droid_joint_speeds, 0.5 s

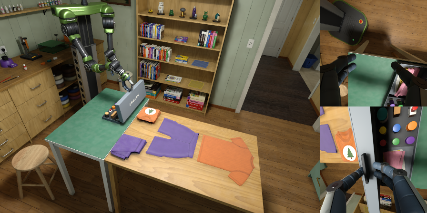R joints -2 33 82 15 -60 163, 771 -158 1017, 27 8 -96, -91 -30 -29, 17, tips 0 -28 145, 12 7 147, -12 7 146. L joints -42 0 124 -37 -102 -130, 406 19 962, 0 0 -100, 92 39 0, 80, tips 0 49 145, 12 -48 147, -12 -48 147. Torso joints 658. Base. Camera 1859 -1161 1895, -48 66 -58, 78 62 6

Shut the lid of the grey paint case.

[0.07, -0.35, 0.35, 0.21, 0.29, -0.15, 0.98, 0.000, 0.000, 0.000, 0.000, 0.000, 0.000, 0.000, 0.000, 0.000, 0.00, 0.00, 0.00, 0.00, 0.00, 0.00, 0.36, 0.000, 0.000, 0.000, 0.000, 0.000, 0.000, 0.000, 0.000, 0.000, 0.000, 0.000, 0.000, 0.000]
